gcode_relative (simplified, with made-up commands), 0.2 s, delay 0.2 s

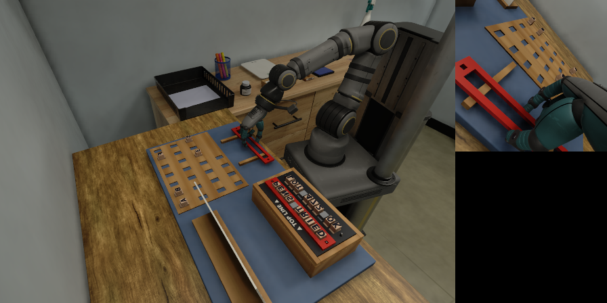R 365 7 38, 0 0 -100, 98 21 0, 14, tips 18 17 105, 18 59 106, 5 28 69. Base. Camera 601 609 550, -19 -73 -65, -96 27 -1

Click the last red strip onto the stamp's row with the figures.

G91 G1 X-0.2 Y2.9 Z18.4 A0.0 B0.0 C0.0 S0.0
